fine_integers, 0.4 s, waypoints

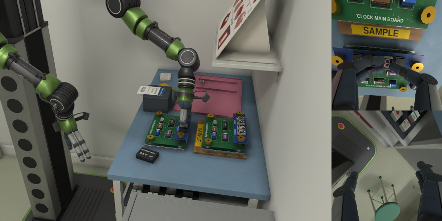R 147 -205 783, 26 -13 -96, 70 -65 28, 126, tips 0 -75 146, 12 74 147, -12 74 147. L 526 -80 865, 1 0 -100, -2 -100 0, 9, tips 0 13 130, 12 -13 131, -12 -13 131. Base. Camera 600 -1062 1503, -13 85 -51, 99 15 2
14666,-20531,78257,26532,11762,2696,12610,0,-7487,14558,1151,7368,14672,-1152,7367,14672,52554,-7965,86487,31412,-257,79,917,0,1334,12953,1151,-1287,13123,-1152,-1299,13070,0,0,0

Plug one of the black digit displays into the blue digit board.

14669,-20533,78270,26541,11765,2697,12610,0,-7483,14560,1152,7361,14675,-1151,7361,14675,52562,-7961,86922,31421,-259,79,0,0,437,12455,1151,-484,12724,-1151,-710,12779,3,-4,-1
